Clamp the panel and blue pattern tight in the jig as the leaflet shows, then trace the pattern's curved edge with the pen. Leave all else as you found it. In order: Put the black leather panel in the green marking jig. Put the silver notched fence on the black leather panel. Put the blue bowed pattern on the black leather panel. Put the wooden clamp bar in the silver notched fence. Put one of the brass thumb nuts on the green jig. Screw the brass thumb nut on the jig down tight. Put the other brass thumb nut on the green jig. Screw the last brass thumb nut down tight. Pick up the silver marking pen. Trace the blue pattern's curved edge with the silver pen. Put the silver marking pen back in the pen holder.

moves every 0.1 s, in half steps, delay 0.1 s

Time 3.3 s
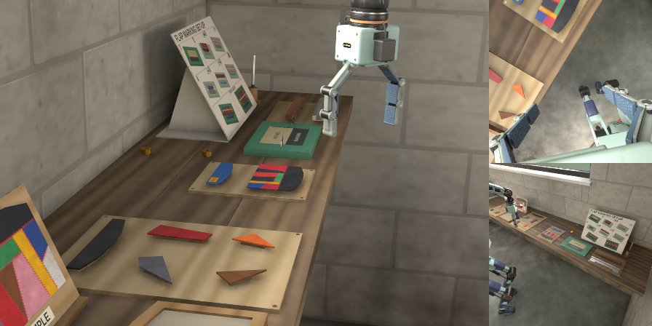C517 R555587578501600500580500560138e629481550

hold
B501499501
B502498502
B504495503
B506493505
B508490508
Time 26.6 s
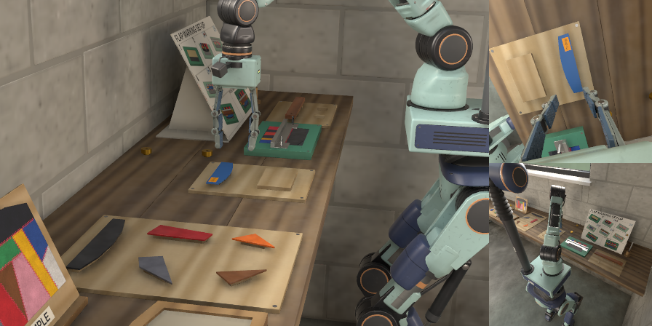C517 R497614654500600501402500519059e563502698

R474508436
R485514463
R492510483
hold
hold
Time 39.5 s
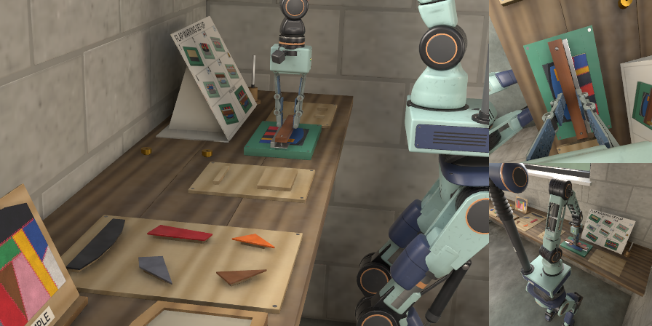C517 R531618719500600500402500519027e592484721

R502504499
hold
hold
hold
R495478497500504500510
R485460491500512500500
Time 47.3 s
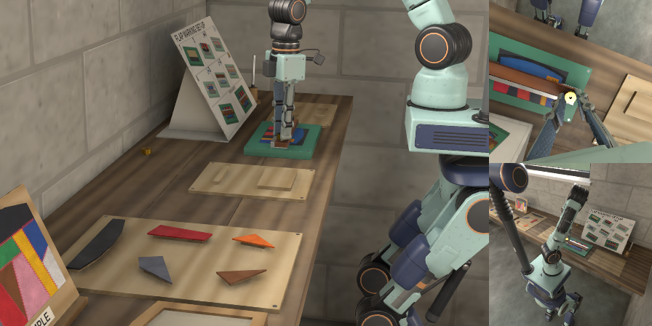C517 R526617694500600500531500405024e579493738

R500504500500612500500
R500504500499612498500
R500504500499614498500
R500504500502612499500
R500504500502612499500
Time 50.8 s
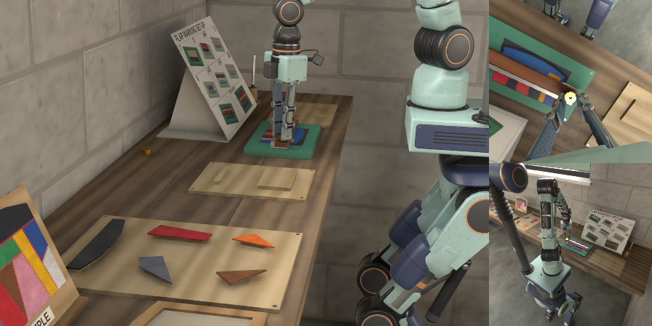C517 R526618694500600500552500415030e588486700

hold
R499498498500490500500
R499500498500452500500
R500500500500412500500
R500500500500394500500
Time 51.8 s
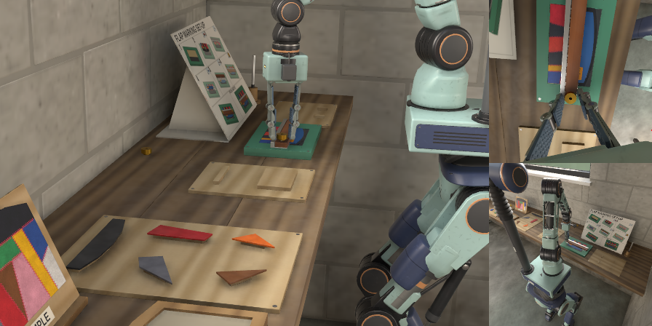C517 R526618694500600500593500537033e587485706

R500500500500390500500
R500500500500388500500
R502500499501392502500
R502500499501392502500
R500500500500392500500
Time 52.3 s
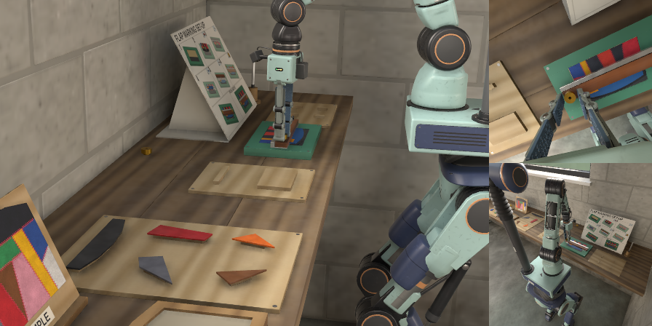C517 R526618693499600500525500597033e586485710

R498500501500390500500
R500500500500390500500
R502500499500390500500
R500500500500390500500
R500500500501392502500
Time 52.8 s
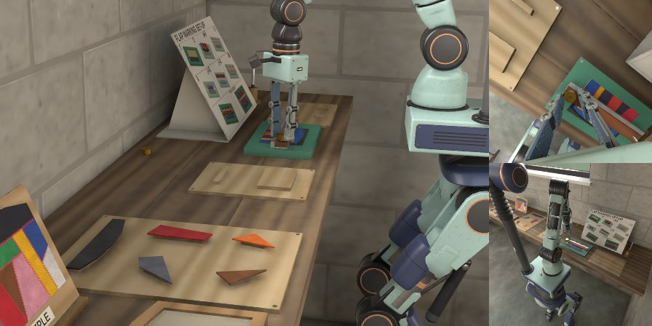C517 R526617694500600500422500562033e585486716

R499500498501390502500
R500500500500390500500
R500500500500390500500
R500500500501390502500
R500500500501390502500
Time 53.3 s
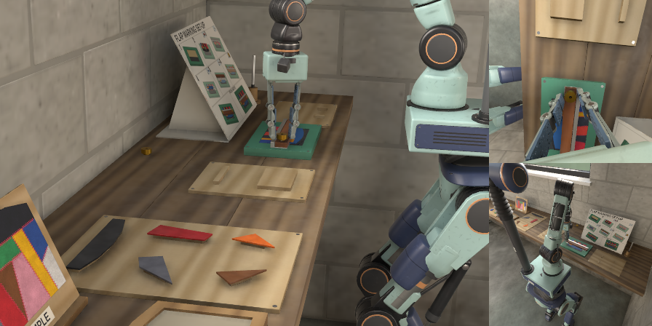C517 R526617694500600500407500463033e584487722

R500500500500390500500
R500500500500390500500e489512537
R500500500500392500500
R500500500500392500500
R500500500501392502500
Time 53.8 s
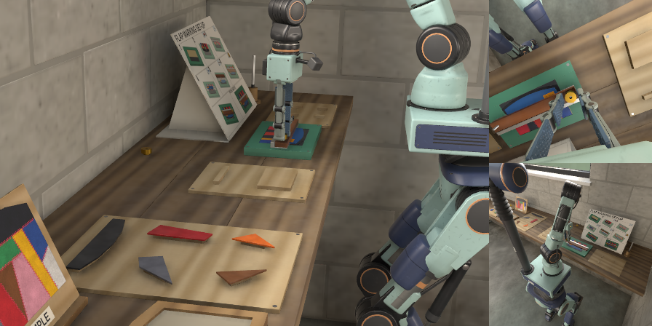C517 R526617694500600500476500403033e581490730

R500502500501392502500
R502500499500398500500e485524548
R500500500500436500500
hold
R502500499500498500500
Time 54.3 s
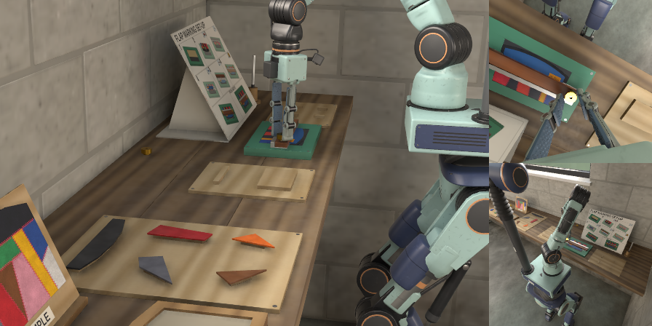C517 R526617694500600501553501415033e578494740

R500500500499500498467
hold
hold
hold
R500500500
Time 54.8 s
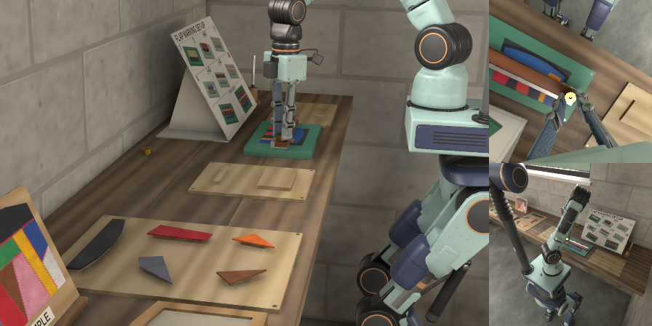C517 R526617694500600500553500415023e578495741

hold
hold
R500500500500548500500
R500500500500594500500
R500500500500610500500
R500500500500610500500
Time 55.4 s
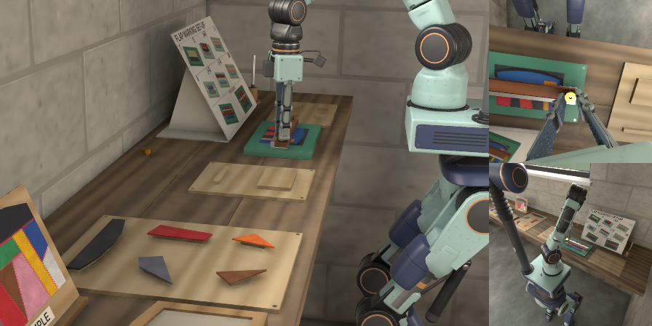C517 R526617693500600500500500400023e580491734

R500500500500610500500
R500500500499610498500
R500500500499612498500
R500500500500610500500
R500500500500610500500
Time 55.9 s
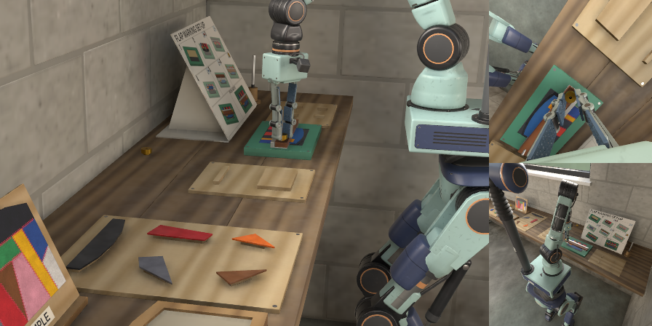C517 R526617693500600500419500441023e583488726

R500502503499610498500
R500502503499612498500
R500502503500612500500
R501502502502610499500
R500502503500608497500
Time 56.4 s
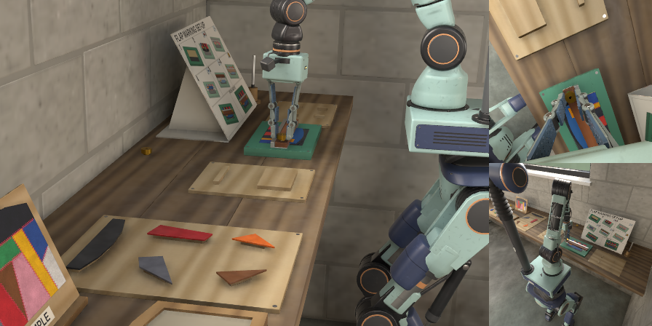C517 R526617693499600500413499550023e585486717

R500500503499610498500
R500500503499612498500
R501500502499610498500
R501500502499610498500
R501500502499608498500
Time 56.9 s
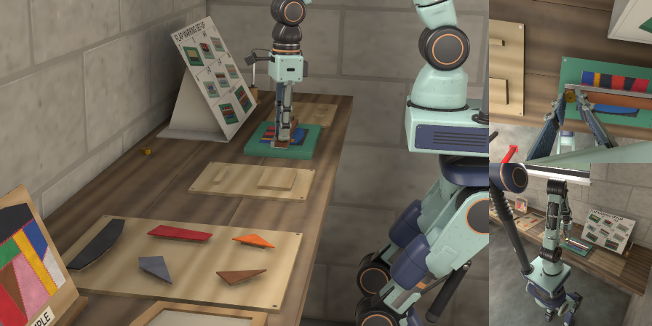C517 R526617693499600500499500600023e586486711

R500500503499612498500
R500500503499610498500
R500500503499610498500
R501500502500608500500
R501500502500610500500
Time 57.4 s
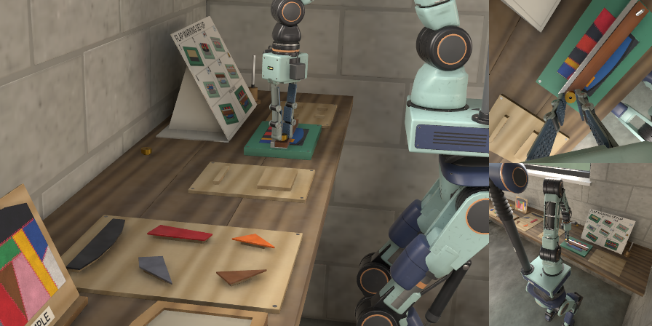C517 R526617693500600500581500559023e587485708

R500500503500610500500
R500500503500610500500
R500500503499610498500e500500490
R500500503499610498500
R500500503500612500500
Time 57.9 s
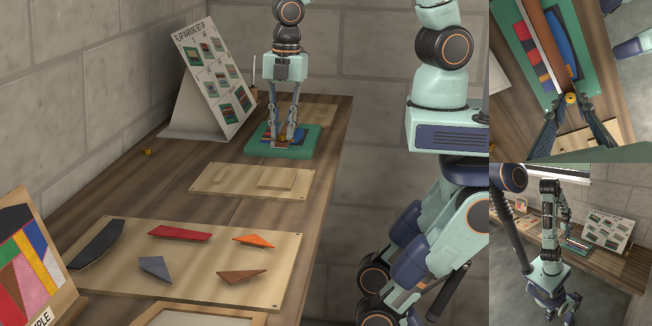C517 R526618693500600499592500460023e588485703

R500500503502604499500
R500500503502564499500
R500500503500520500500
hold
R500500503500500500500
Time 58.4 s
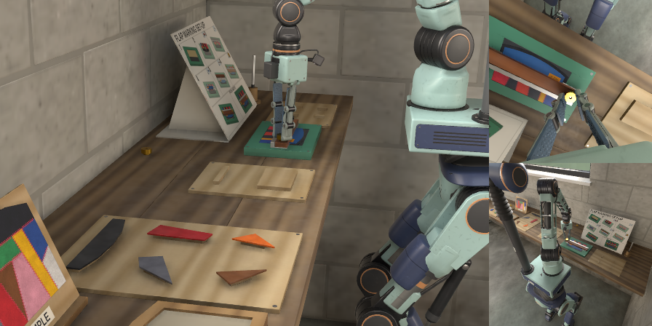C517 R526618693500600500553500415023e588486700

R500500503500500500510
hold
hold
hold
R499500498500490500500
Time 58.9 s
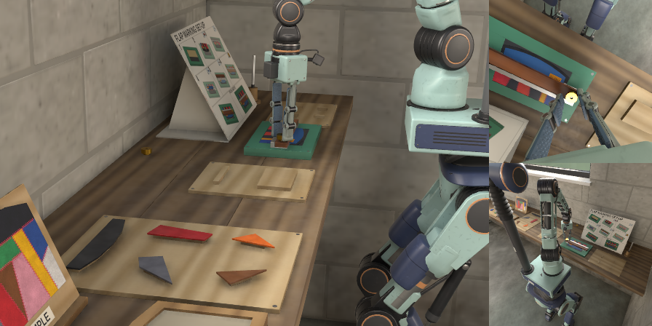C517 R526618694500600500552500415033e588486700

R500500500500452500500
R500500500502412499500
R500500500502394499500
R500500500500390500500
R500500500500390500500
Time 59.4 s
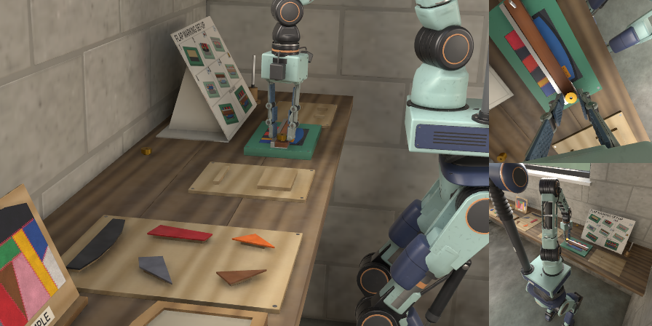C517 R526618694500600500594500466033e587486702

R502500499500390500500
R502500499500390500500
R500500500500390500500
R500500500500390500500
R500500500500392500500
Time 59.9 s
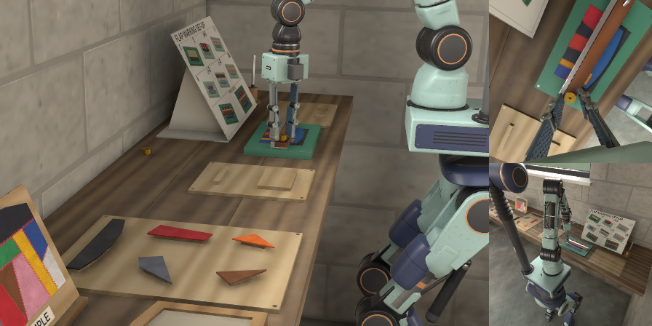C517 R526618693500600500570500571033e587485708

R500500500500390500500
R500500500500388500500
R500500500500388500500
R500500500500390500500
R500500500500392500500
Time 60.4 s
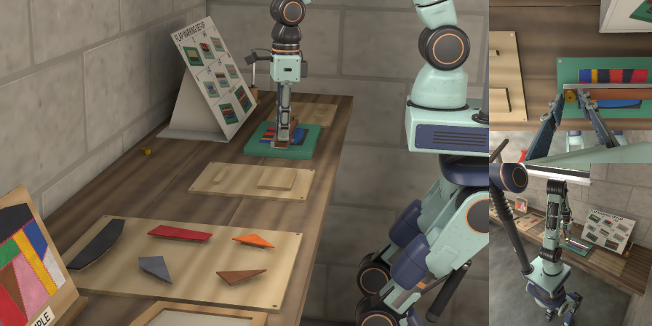C517 R526617694500600500474500596033e586486713

R500500500500390500500
R500500500500390500500
R500500500501388502500
R500500500500388503500e495504529
R500500500500392500500
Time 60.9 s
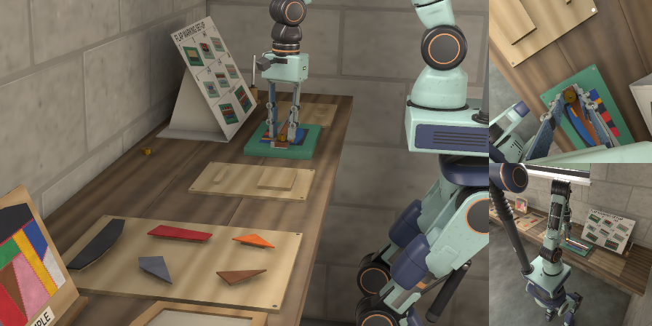C517 R526617694500600501406499535033e585486717

R498500501500390500500
R499500498500390500500
R502500499500390500500
R500500500500388500500
R500500500501392502500
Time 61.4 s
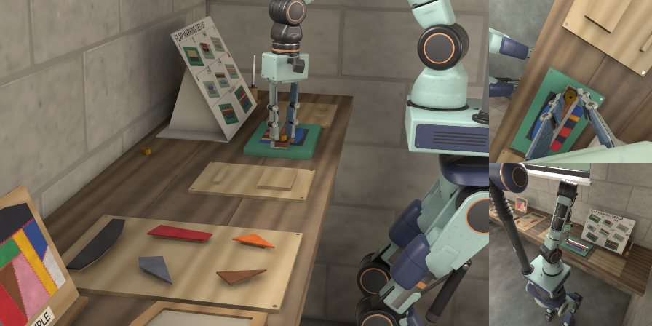C517 R526618694500600500430500428033e582489727

R500500500501392502500
R502500499500388500500
R500500500500390500500
R500500500500390500500
R500500500500396500500e485526551
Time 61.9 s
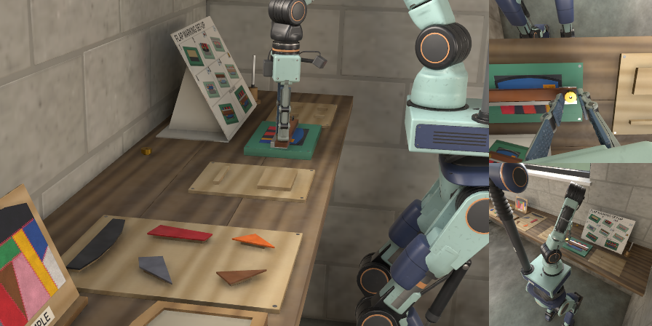C517 R526617693500600501527500404033e579493737

R498500501498436501500
hold
R502500499500498500500
R502500499500500500466
hold
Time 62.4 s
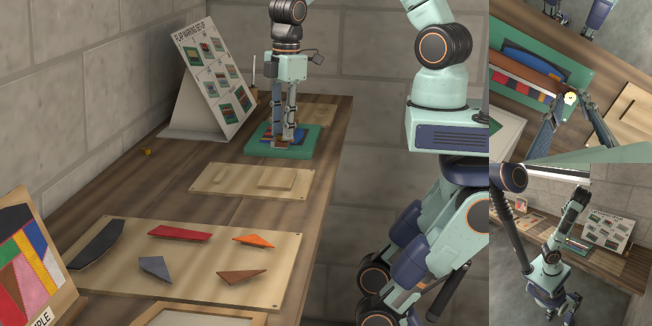C517 R526617694500600500553500415032e578495742

R500500500
hold
hold
hold
R500502500500546500500
R500502500500592497500
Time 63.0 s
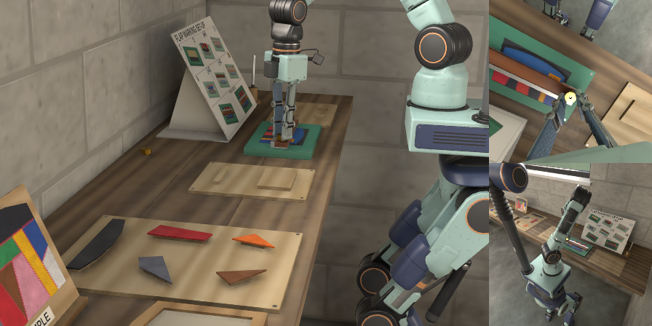C517 R526617694500600500553500415023e578495742

R500502500500610497500
R500502500500610500500
R500502500500608500500
R500502500500610500500
R498502501500610500500
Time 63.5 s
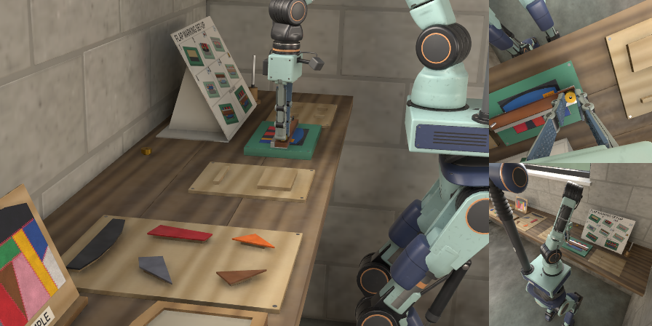C517 R526617693500600500460500408023e581490731

R498502501499608498500
R498502501499610498500
R500502503502610499500
R500502503502608499500
R500502503502610499500
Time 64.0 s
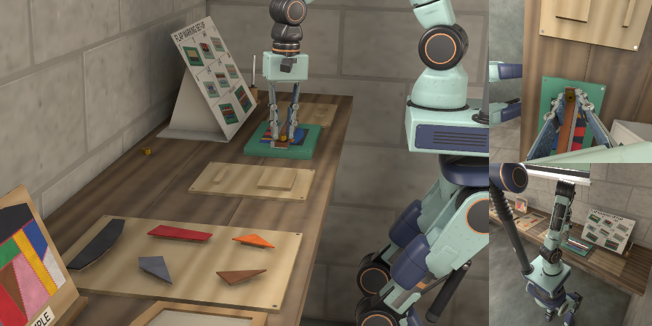C517 R526617693500600500400500498023e584487720

R500502503499608498500
R500502503499610498500
R500502503500612497500
R501502502500610497500
R501502502502610499500
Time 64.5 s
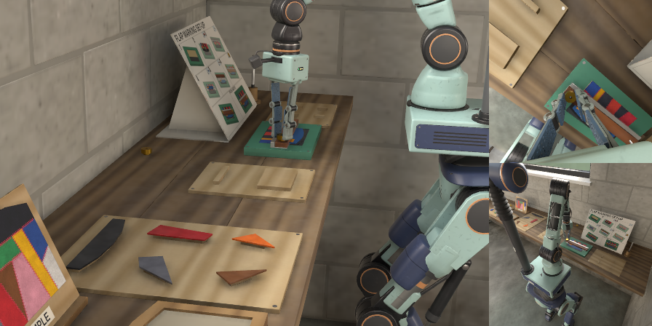C517 R526617693500600500447500585023e585486714

R501502502500610500500
R501502502499610498500
R501502502499610498500
R501502502500610500500
R501502502500610500500
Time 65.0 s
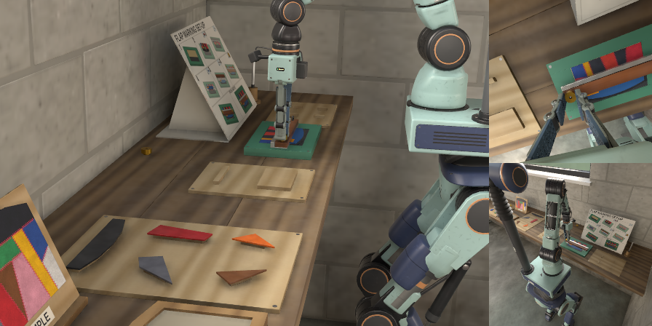C517 R526617693500600500537500593023e586486710

R501502502499610498500e501500492
R501502502499610498500
R501502502499610498500
R501502502500608500500
R501502502500608500500
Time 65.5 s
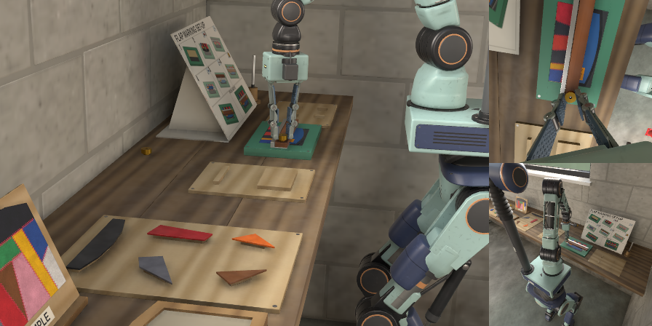C517 R526617693500600500599500514023e587485706

R500500503500608500500
R500500503500610500500
R498500501499608498500
R498500501499608498500
R500502503500604500500
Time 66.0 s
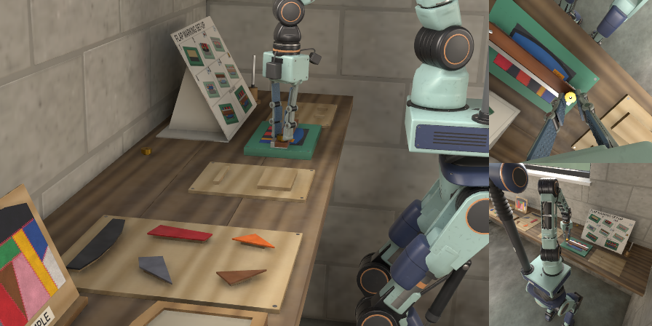C517 R526617693500600500563500422023e588486701

R500502503502584499500e505506452
R500502503502556499500e509512426
R501502504502542499500e512518416
R499502506502540499500e512526413
R499502506503540500500e511532409
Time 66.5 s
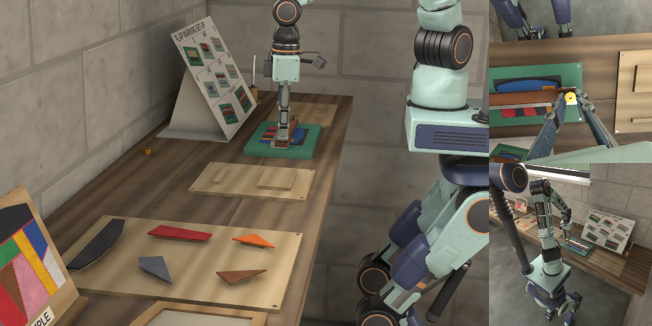C517 R526617693500600499494499400023e591489683

R499502506503528500500e508528430
R498500504503512500500
hold
hold
R499500506503498500510
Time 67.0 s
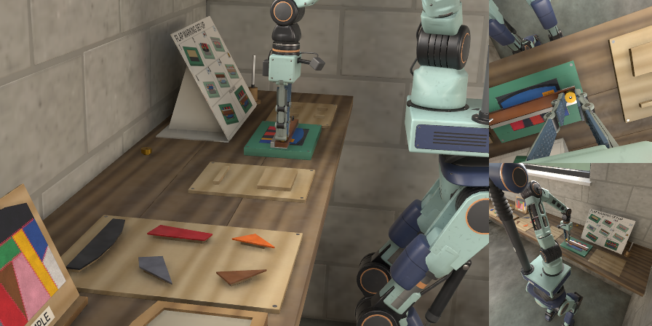C517 R526617693500600499477499403023e592492674

hold
hold
hold
R499502498500486500500e499504493
R499502498500444500500e499500498
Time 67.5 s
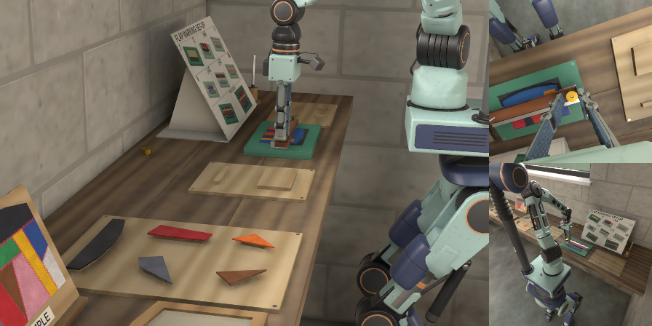C517 R526617694500600500477500403033e592493674

R500500500502408499500
R500500500502394499500
R500500500500390500500
R500500500500392500500
R500498500500390500500
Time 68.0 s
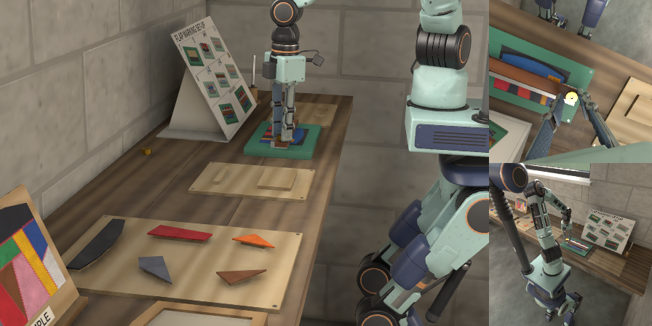C517 R526618693500600500562500422033e591489682

R500498500500390500500
R500500500500392500500
R500500500500392500500
R502500499500392500500
R502500499500392500500
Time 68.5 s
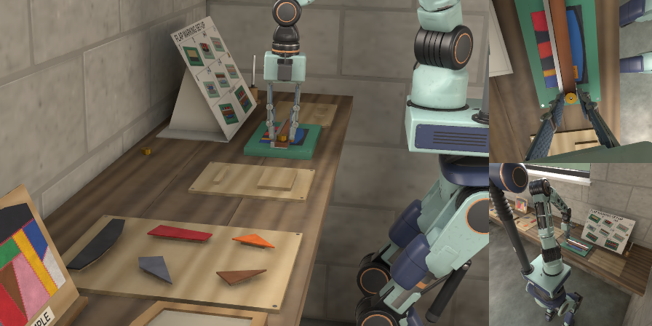C517 R526618694500600501600500504033e590487690

R500500500500392500500
R498500501500392500500
R500500500500390500500
R500500500500392500500
R500500500500390500500
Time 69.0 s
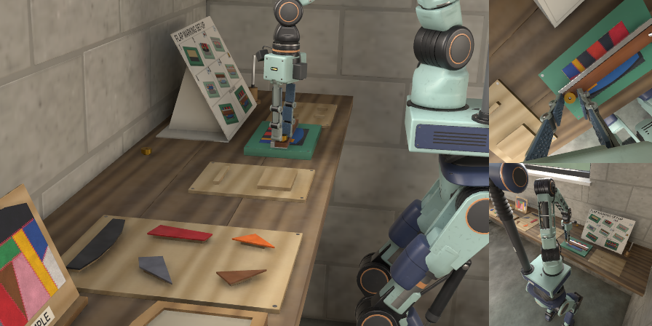C517 R526618694500600500548500588033e589486697

R500500500500390500500
R499500498500390500500
R499500498500390500500
R500500500501390502500
R501500502501390502500
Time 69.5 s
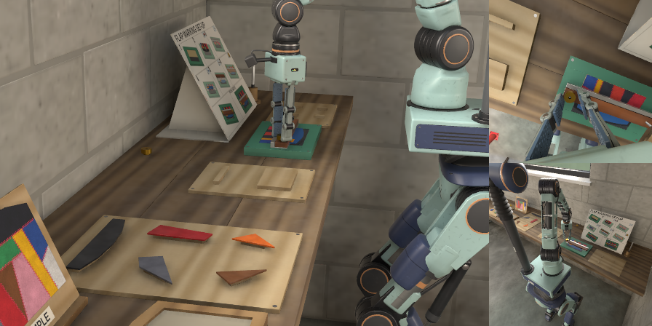C517 R526618693500600500448500586033e588486702

R502500499502392499500
R499500498502392499500e498500510
R500500500500390500500
R500500500500392500500
R501500502500392500500
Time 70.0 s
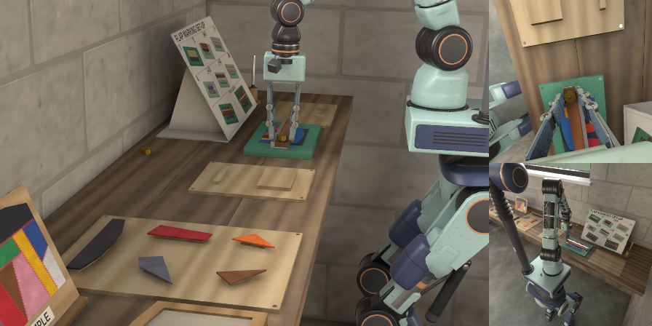C517 R526618693500600500400500498033e587486706

R500500500500390500500
R500500500500392500500
R500500500501390502500
R502500499501390502500
R502500499500390500500
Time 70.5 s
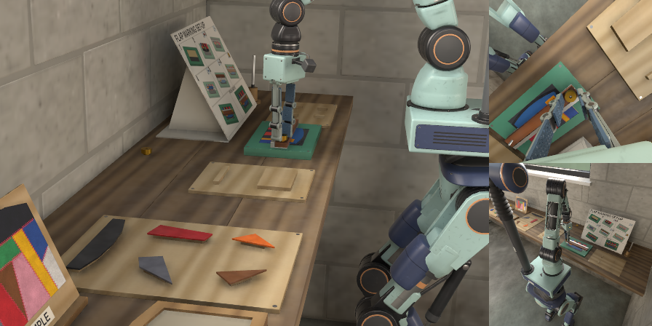C517 R526618694500600501460500408033e586486713

R500500500500398500500
R498500501500424500500
R502500499500446500500e490506536
R502502499499454498500e482512566
R501500502499458498500e477522583
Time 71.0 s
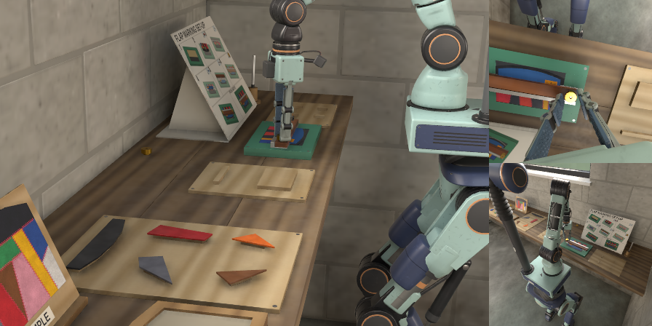C517 R526618693500600501530501405033e584487718

R497498500498464501500e480524578
R496498498498482501500
hold
R502500499500500500500
R503500500500500500467
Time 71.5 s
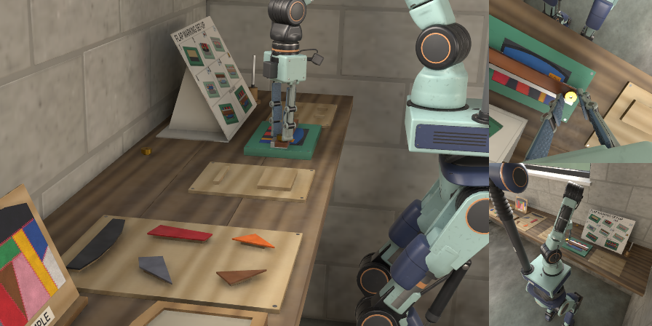C517 R526618693500600500553500415033e581490732

R500500500
hold
hold
hold
hold
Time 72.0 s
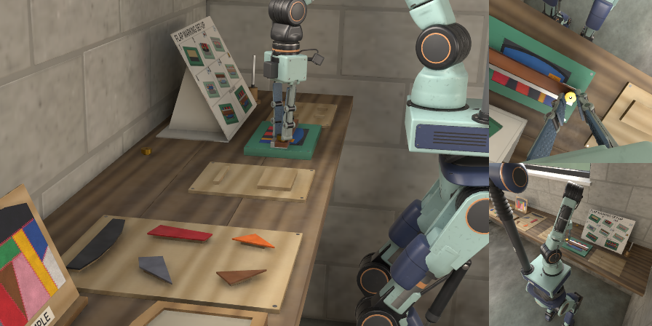C517 R526618694500600500553500415023e581490732

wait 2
R500500500500546500500e501502504
R500500500500592500500
R500500500500610500500
R500500500500608500500
R498500501499608498500
